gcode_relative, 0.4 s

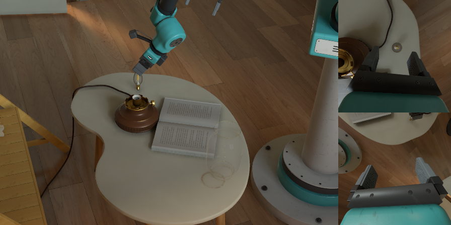R 550 -37 306, 24 29 -93, 96 4 26, 94. L 713 141 127, 55 -5 -83, -9 -100 0, 70. Camera 192 1771 1265, 19 -76 -62, -96 -27 4

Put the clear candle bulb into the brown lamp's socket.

T1 G91 G1 X0.0 Y0.1 Z0.0
T2 G91 G1 X13.8 Y-12.9 Z-49.9 A0.1 B0.1 C-0.5 S50.0
